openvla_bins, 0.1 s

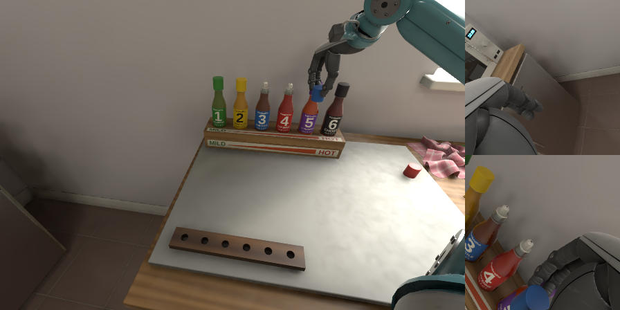R 222 -171 523, 1 75 66, -18 -65 74, 24, tips 16 25 124, 25 64 126, 6 65 125. L -485 153 7, 0 78 63, 58 51 -63, 96, tips 15 12 123, 21 -106 124, 4 -106 125. Base. Head -36 39. Camera 446, 0 -78 -63

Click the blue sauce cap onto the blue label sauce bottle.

112 118 133 128 128 128 26 128 128 128 128 128 128 128 128 128 128 128 128 128 128 128 255 128 128 128 128 128 128 128 128 128 128 128 128 128 128
